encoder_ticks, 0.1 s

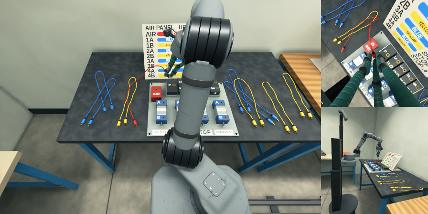R joints -41 53 17 92 -1 81 42, 559 128 186, 13 33 -94, 99 6 16, 16. Torso joints 717. Base. Head 0 55. Camera 12 168 690, 57 0 -82, 0 -100 0
1576,2656,2246,3097,2037,2968,2527,16,717,0,0,2048,2047,2674

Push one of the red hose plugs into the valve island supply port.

1686,2660,2357,3071,2178,3015,2228,0,717,0,0,2048,2047,2674
